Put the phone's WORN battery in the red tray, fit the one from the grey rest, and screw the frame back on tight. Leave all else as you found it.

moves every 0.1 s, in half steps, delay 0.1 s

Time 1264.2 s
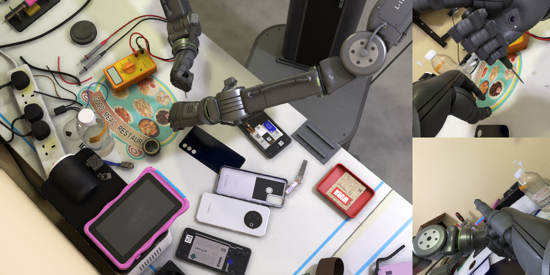C567 R489812412565494424424484436000t559577567i519536549m505534543r490533539l477530541e461787522 L477836402479598502597521487006t513474604i513447605m506463563r492466555l482467550e578776413

hold
hold
R511490500 L532498493500506500500
R525484498500496500500 L561498485500512500500e555502466
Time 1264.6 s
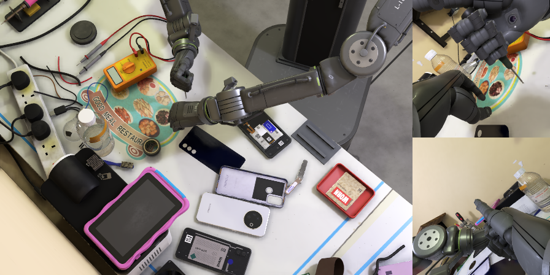C567 R489812412565494424424484436000t559577567i519536549m505534543r490533539l477530541e461787522 L477836402479598503597521487006t513474604i513447605m506463563r492466555l482467550e579776412

R547482498498478501500 L584498478500516500500e575504457
R565486499498454501500 L590498477501516502500e581506461
R574494506498434501500 L590498477500518500500e578508469
R577498509501422502500 L588500478500518500500e576510475
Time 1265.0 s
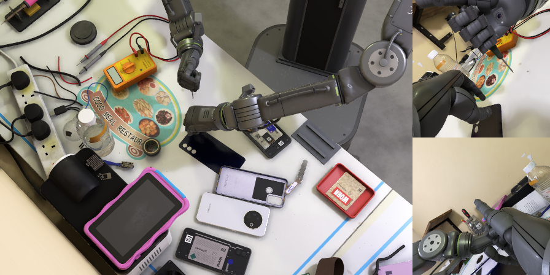C567 R498809412576493436435483425000t559577567i519536549m505534543r490533539l477530541e458784517 L491836398479598504595521479006t513474604i513447605m506463563r492466555l482467550e592777405

R577500513501416502500 L588500478502518499500e572508481
R575500514501414502500 L585498480502516499500
R573502515503412503500 L561498485502512499500
R571502514503412503500
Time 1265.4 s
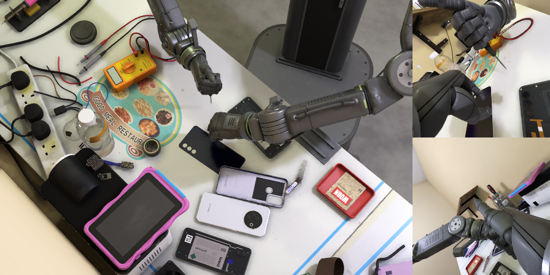C567 R512809414597492478477483404000t559577567i519536549m505534543r490533539l477530541e453780503 L505836394480598506593521470006t513474604i513447605m506463563r492466555l482467550e604778402

R564502514502412504500
R559502512502418504500 L504500500
R547506508502440504500
R534510503
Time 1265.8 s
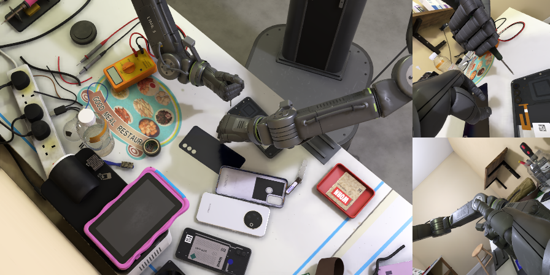C567 R522810418596493527525483405000t559577567i519536549m505534543r490533539l477530541e455780486 L507836394480598507592521468006t513474604i513447605m506463563r492466555l482467550e605778401

R518510501
R509508501
R503506501
hold
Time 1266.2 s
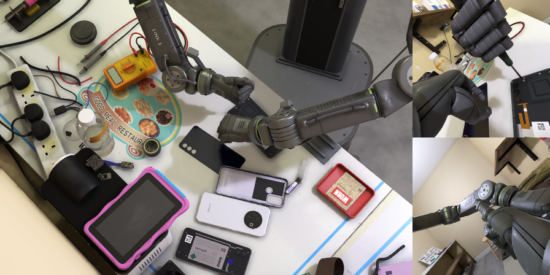C567 R525812418593494535534484407000t559577567i519536549m505534543r490533539l477530541e457781483 L507836394480598507592521468006t513474604i513447605m506463563r492466555l482467550e605778401

hold
R503500501
hold
hold
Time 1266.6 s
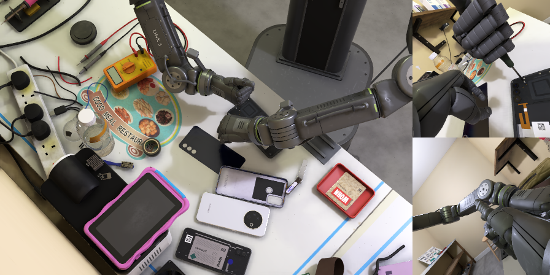C567 R525812418593494535534484407000t559577567i519536549m505534543r490533539l477530541e457781483 L507836394480598507592521468006t513474604i513447605m506463563r492466555l482467550e605778401

hold
hold
hold
hold
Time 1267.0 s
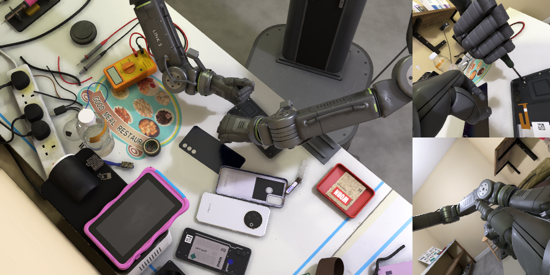C567 R525812418593494535534484407000t559577567i519536549m505534543r490533539l477530541e457781483 L507836394480598507592521468006t513474604i513447605m506463563r492466555l482467550e605778401

hold
hold
hold
hold
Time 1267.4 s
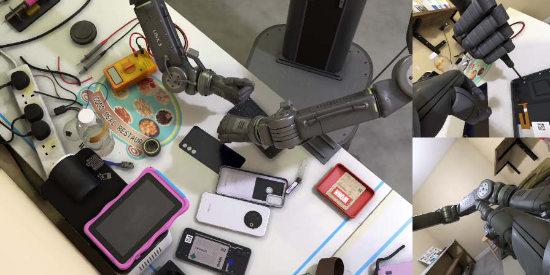C567 R525812418593494535534484407000t559577567i519536549m505534543r490533539l477530541e457781483 L507836394480598507592521468006t513474604i513447605m506463563r492466555l482467550e605778401

hold
hold
hold
hold
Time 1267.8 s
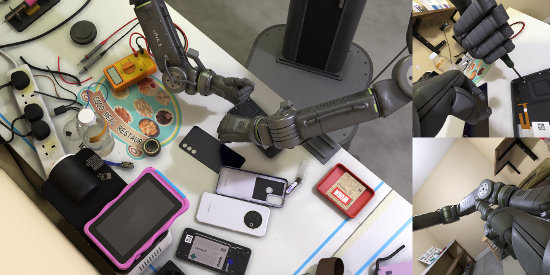C567 R525812418593494535534484407000t559577567i519536549m505534543r490533539l477530541e457781483 L507836394480598507592521468006t513474604i513447605m506463563r492466555l482467550e605778401

hold
hold
hold
R502498499
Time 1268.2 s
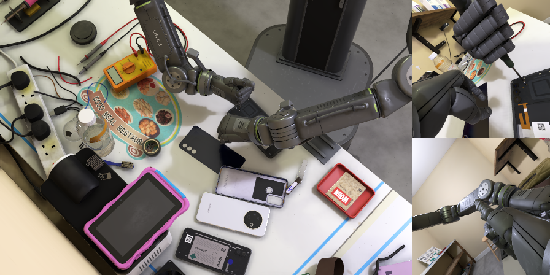C567 R525812418593494535534484407000t559577567i519536549m505534543r490533539l477530541e457781483 L507836394480598507592521468006t513474604i513447605m506463563r492466555l482467550e605778401

R502500499
R503502501
R503504501
hold
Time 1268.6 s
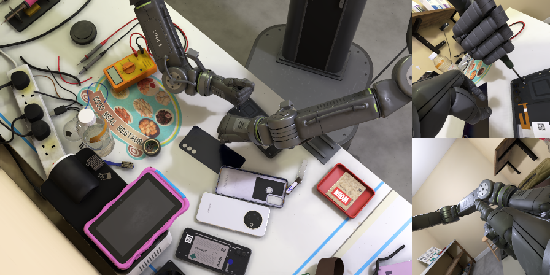C567 R525812418593494535534484407000t559577567i519536549m505534543r490533539l477530541e457781483 L507836394480598507592521468006t513474604i513447605m506463563r492466555l482467550e605778401

R503500501
hold
hold
hold
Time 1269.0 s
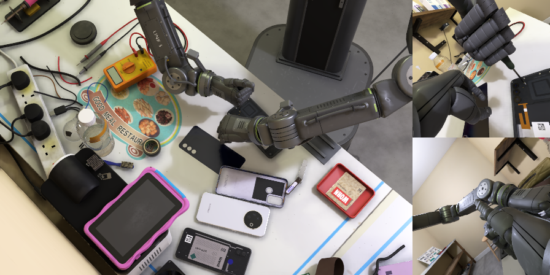C567 R525813418593494535534484407000t559577567i519536549m505534543r490533539l477530541e457781483 L507836394480598507592521468006t513474604i513447605m506463563r492466555l482467550e605778401

hold
hold
hold
R503500501
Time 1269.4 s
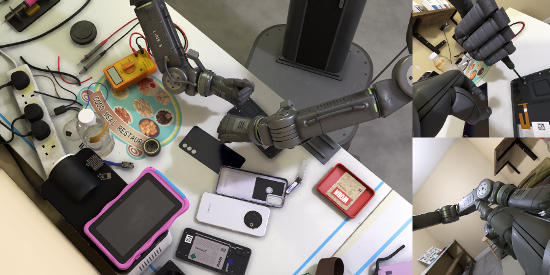C567 R525813418593494535534484407000t559577567i519536549m505534543r490533539l477530541e457781483 L507836394480598507592521468006t513474604i513447605m506463563r492466555l482467550e605778401

R503502501
hold
R503502501
R503502501
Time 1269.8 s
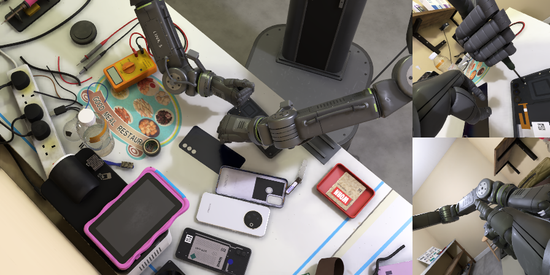C567 R525813418593494535534484407000t559577567i519536549m505534543r490533539l477530541e457782482 L507836394480598507592521468006t513474604i513447605m506463563r492466555l482467550e605778401

hold
hold
hold
R503498501
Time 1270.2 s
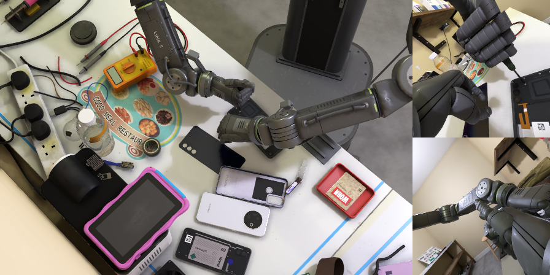C567 R525814418594494535534484407000t559577567i519536549m505534543r490533539l477530541e457782482 L507836394480598507592521468006t513474604i513447605m506463563r492466555l482467550e605778401

R503496501
R503492501
hold
R501494502
R501496502
hold
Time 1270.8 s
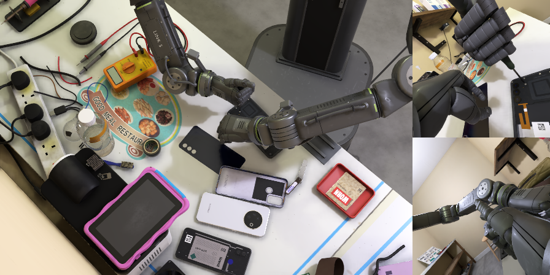C567 R525813418594494535534484407000t559577567i519536549m505534543r490533539l477530541e457781483 L507836394480598507592521468006t513474604i513447605m506463563r492466555l482467550e605778401

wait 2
R503502501
R503504501
R503506501
R503506503
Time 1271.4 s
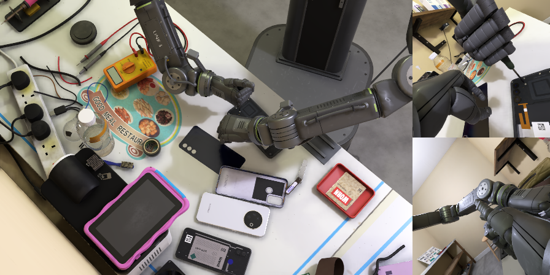C567 R525813418594494535534484407000t559577567i519536549m505534543r490533539l477530541e457782482 L507836394480598507592521468006t513474604i513447605m506463563r492466555l482467550e605778401

hold
hold
hold
hold
Re500496489
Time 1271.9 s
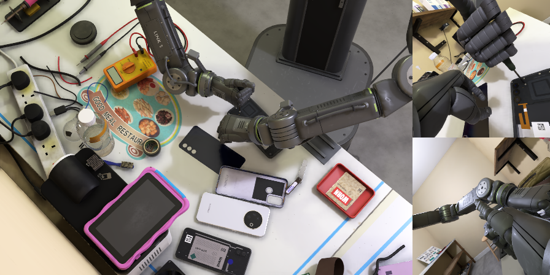C567 R526814418594494535534484407000t559577567i519536549m505534543r490533539l477530541e457782482 L507836394480598507592521468006t513474604i513447605m506463563r492466555l482467550e605778402

Re497486482
Re495478474
Re496474469
hold
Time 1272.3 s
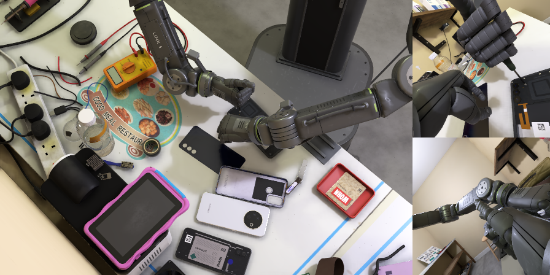C567 R526814418594494535534484407000t559577567i519536549m505534543r490533539l477530541e456778479 L507836394480598507592521468006t513474604i513447605m506463563r492466555l482467550e605778401

R503500501
hold
R502502499
R502504499499506498500
R503504497500514500500e498502505
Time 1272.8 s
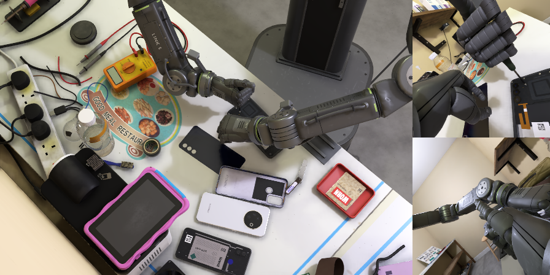C567 R526814418594494535534484407000t559577567i519536549m505534543r490533539l477530541e456777478 L507836394480598507592521468006t513474604i513447605m506463563r492466555l482467550e605778402

R504504494500526500500
R507504491502536499500
R508502488501542497500 L501498502
R505502487501546497500
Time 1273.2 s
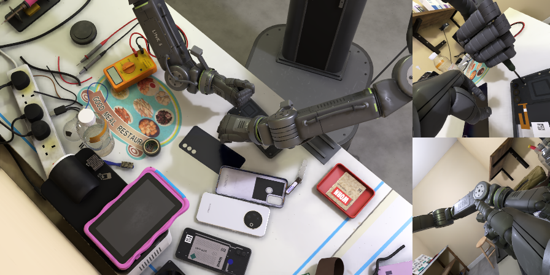C567 R526814416598495520519484403000t559577567i519536549m505534544r490533539l477530541e455778483 L507836394480598507592521468006t513474604i513447605m506463563r492466555l482467550e605778401

R505502485499546498500
R503502486499548498500 L503498501
R503502486499548498500
R503502486502548499500
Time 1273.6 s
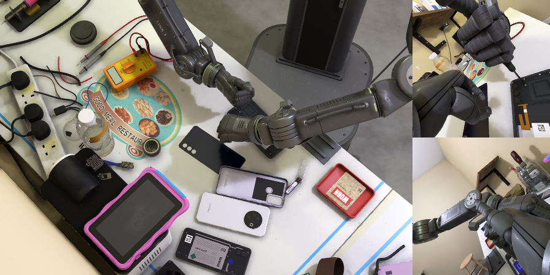C567 R527814412600494493492483402000t559577567i519536549m505534543r490533539l477530541e455782492 L507836394480598507592521468006t513474604i513447605m506463563r492466555l482467550e605778401

R501502487502546499500
R501502487502546499500
R499502487499548498500
R498502486499550498500
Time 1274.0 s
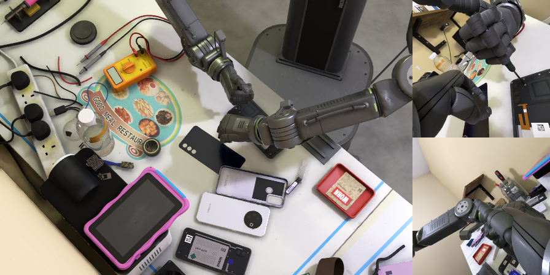C567 R527814409594494466466483408000t559577567i519536549m505534543r490533539l477530541e460790501 L507836394480598507592521468006t513474604i513447605m506463563r492466555l482467550e605778401

R496502486499554498500
R494502485501556497500e585574562
R492502486501560497500e601574560
R489502485500562500500
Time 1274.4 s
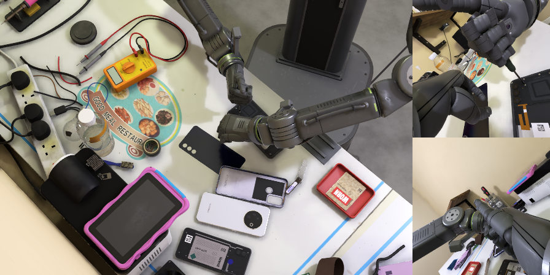C567 R525814405579494439439483423000t559577567i519536549m505534543r490533539l477530541e473802512 L507836394480598507592521468006t513474604i513447605m506463563r492466555l482467550e605778401

R490502487500564500500
R486502486500566500500
R485502489501568497500
R483502490501568497500
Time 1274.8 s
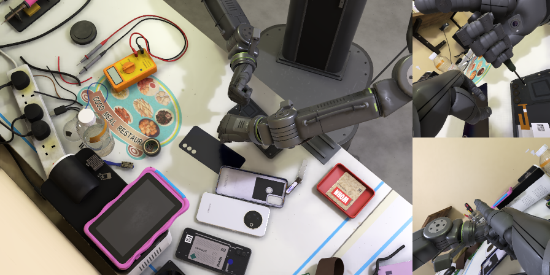C567 R522814401552494415415483450000t559577567i519536549m505534543r490533539l477530541e494812517 L507836394480598507592521468006t513474604i513447605m506463563r492466555l482467550e605778401

R482502493501566497500e613534485
R482502493502566499500e589526469
R481502495502566499500e569518454
R481502497499566498500e571514446
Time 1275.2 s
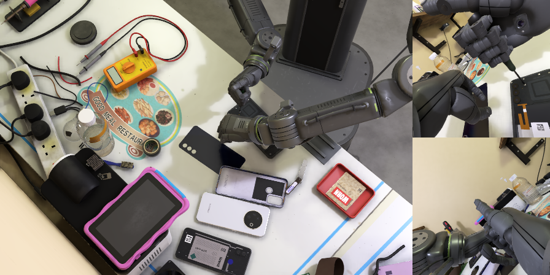C567 R517814399516494401402483486000t559577567i519536549m505534544r490533539l477530541e510817513 L507836394480598507592521468006t513474604i513447605m506463563r492466555l482467550e605778401

R480502500499564498500e575510447
R484502503499560498500
R486502502500550500500
R488502503500542500500
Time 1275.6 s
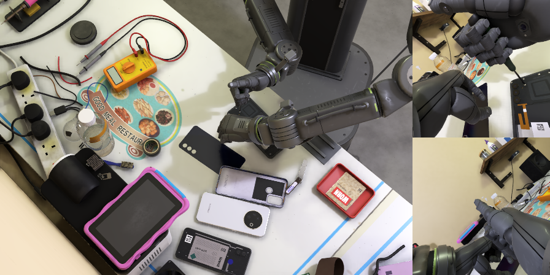C567 R513814399479494402404483521000t559577567i519536549m505534544r490533539l477530541e522819505 L508836394480598507592521468006t513474604i513447605m506463563r492466555l482467550e605778401

R493498503499530498500
R494494502
R496490502
R498486501e490500491
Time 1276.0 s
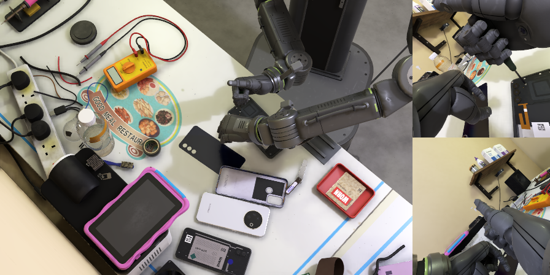C567 R511814399464494407408484536000t559577567i519536549m505534543r490533539l477530541e527818501 L507836394480598507592521468006t513474604i513447605m506463563r492466555l482467550e605778401

R501488502e486500493
hold
hold
hold
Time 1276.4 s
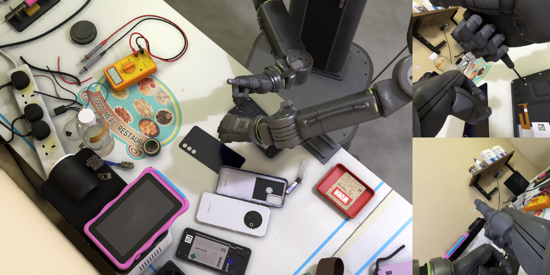C567 R511812399464494407408484537000t559577567i519536549m505534543r490533539l477530541e525818501 L507836394480598507592521468006t513474604i513447605m506463563r492466555l482467550e605778401

hold
hold
R499500503
hold
R499500503
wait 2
R513498501500458500500
R529496501500416500500
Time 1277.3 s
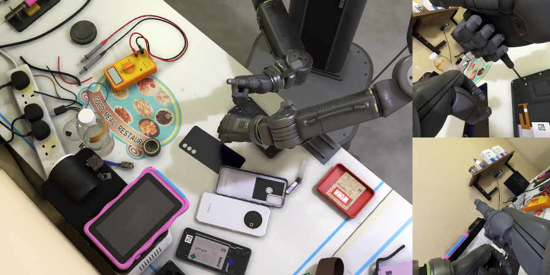C567 R511812399469494405407484532000t559577567i519536549m505534543r490533539l477530541e523819502 L508836394480598507592521468006t513474604i513447605m506463563r492466555l482467550e605778401

R541496509500384500500e329478585
R544496516500372500500
R543498525498368501500
R539498531498368501500
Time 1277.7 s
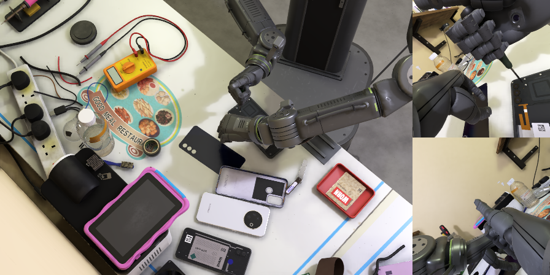C567 R520811400538493408408483464000t559577567i519536549m505534543r490533539l477530541e493813514 L507836394480598507592521468006t513474604i513447605m506463563r492466555l482467550e605778401

R533500538501368502500
R526504541503370503500
R511506543504370505500
R498508546504370505500
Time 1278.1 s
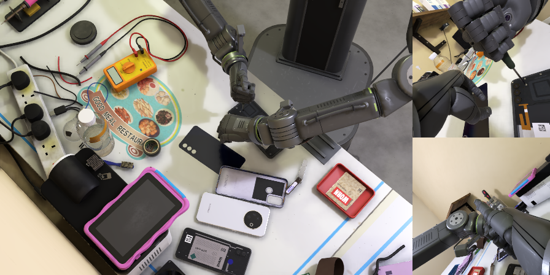C567 R528811407591491459458482411000t559578567i519536549m505534543r490533539l477530541e461792502 L507836394480598507592521468006t513474604i513447605m506463563r492466555l482467550e605778401

R488508548504368505500
R485510547505372507500
R487508536505406507500
R493506520
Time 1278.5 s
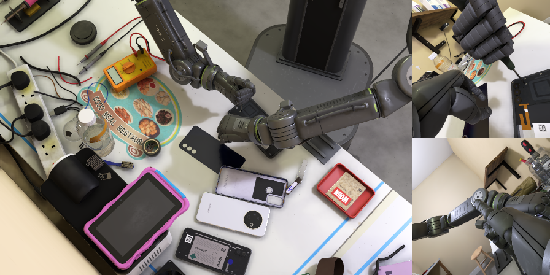C567 R526812417596493527525483405000t559578567i519536549m505534543r490533539l477530541e455777480 L507836394480598507592521468006t513474604i513447605m506463563r492466555l482467550e605778401

R498504510
R502504506
R503504501
hold
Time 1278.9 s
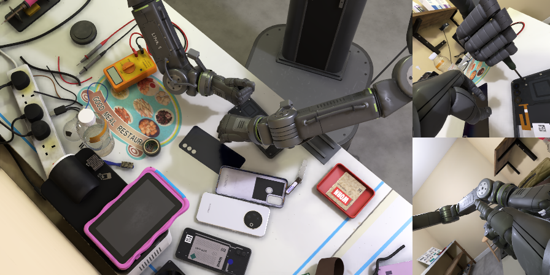C567 R526813418594494535533484407000t559578567i519536549m505534543r490533539l477530541e456776478 L507836394480598507592521468006t513474604i513447605m506463563r492466555l482467550e605778401

R502502499
hold
hold
R501502502
R500506500
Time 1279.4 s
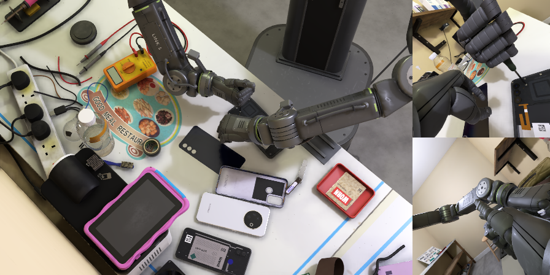C567 R526814418594494535534484407000t559578567i519536549m505534544r490533539l477530541e456776477 L507836394480598507592521468006t513474604i513447605m506463563r492466555l482467550e605778401

R501506497500508500500
R505504496500518500500
R505504491500530500500
R506504489501540497500
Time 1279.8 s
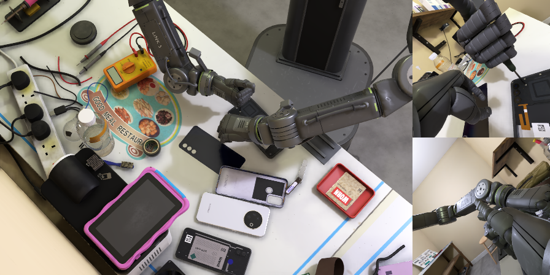C567 R526814417596495527526483405000t559577567i519536549m505534544r490533539l477530541e455777480 L507836394480598507592521468006t513474604i513447605m506463563r492466555l482467550e605778401

R505504487501544497500
R505504487501546497500
R503504486501548497500
R503504486501548497500
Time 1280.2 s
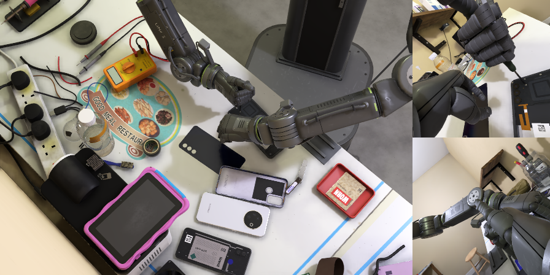C567 R527814413600495501500483401000t559577567i519536549m505534544r490533539l477530541e455780489 L507836394480598507592521468006t513474604i513447605m506463563r492466555l482467550e605778401

R503502486502548499500
R501502487500548500500e518538549
R501502487499548498500
R499502487499548498500
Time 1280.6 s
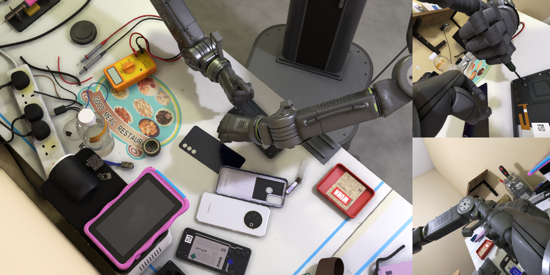C567 R527814410596495473472483405000t559578567i519536549m505534544r490533539l477530541e457786497 L507836394480598507592521468006t513474604i513447605m506463563r492466555l482467550e605778401

R499502487501550497500
R496502486501552497500
R496502486501554497500
R494502485500556500500e584572556
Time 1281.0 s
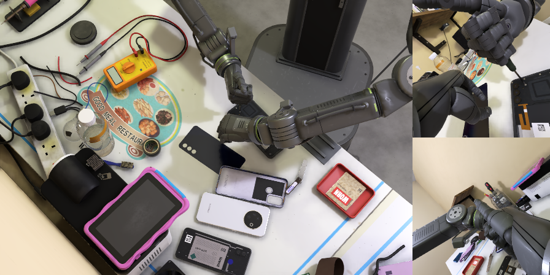C567 R526814406584494446446483417000t559578567i519536549m505534543r490533539l477530541e466797507 L507836394480598507592521468006t513474604i513447605m506463563r492466555l482467550e605778401

R492502486500560500500e598572552
R489502485500564500500e609570543
R486502486501566497500e616564534
R484502487501566497500e617556520
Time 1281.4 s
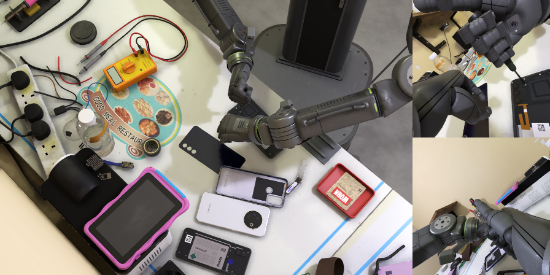C567 R523814402560494420421483441000t559578567i519536549m505534543r490533539l477530541e483808515 L507836394480598507592521468006t513474604i513447605m506463563r492466555l482467550e605778401

R483504490502566499500e616548508
R484504492502568499500e615542495
R482504494502568499500
R482504494501566497500
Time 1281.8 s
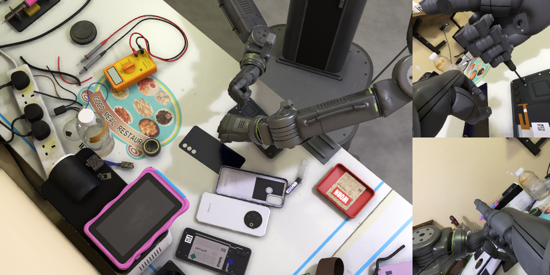C567 R519814400526494404405483475000t559578567i519536549m505534544r490533539l477530541e502816515 L507836394480598507592521468006t513474604i513447605m506463563r492466555l482467550e605778401

R481504497501566497500e597520462
R480502500499566498500e588514452
R481502501499562498500
R484502503499556498500
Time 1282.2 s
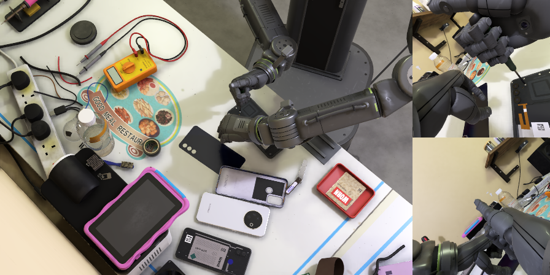C567 R514814399489494401402483512000t559578567i519536549m505534544r490533539l477530541e517818508 L507836394480598507592521468006t513474604i513447605m506463563r492466555l482467550e605778401

R486504504502548499500
R489502505502540499500e539500458
R493498503
R496494502499512498500
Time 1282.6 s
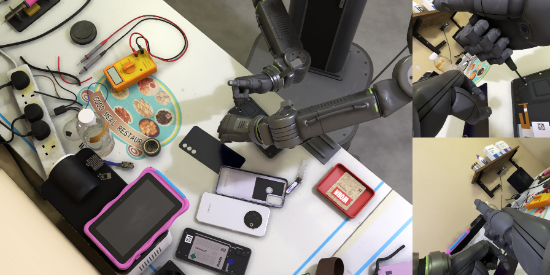C567 R511814399466495406408483535000t559578567i519536549m505534544r490533539l477530541e525819502 L508836394480598507592521468006t513474604i513447605m506463563r492466555l482467550e605778401

R498490501
R501486502
hold
hold
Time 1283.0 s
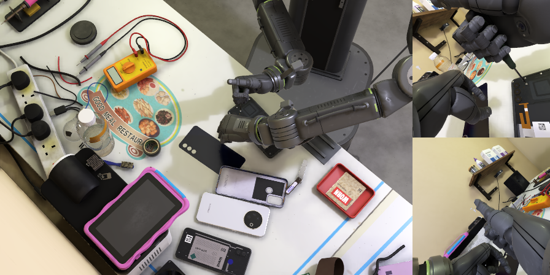C567 R511812399464495407408484536000t559578567i519536549m505534543r490533539l477530541e525819501 L507836394480598507592521468006t513474604i513447605m506463563r492466555l482467550e605778401

hold
hold
R513498501500458500500
R527496502500416500500
R539496510498384501500e329478585
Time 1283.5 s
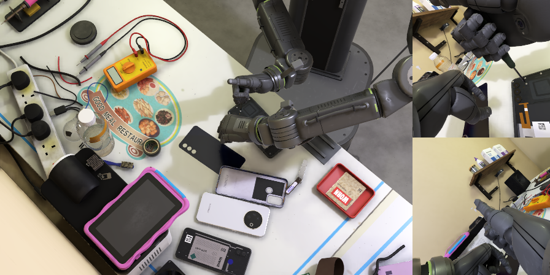C567 R512812398475495403405484525000t559578567i519536549m505534543r490533539l477530541e518819506 L508836394480598507592521468006t513474604i513447605m506463563r492466555l482467550e605778401

R542496517498374501500e299454565
R543498525498370501500
R540498529500368500500
R534500535501368502500
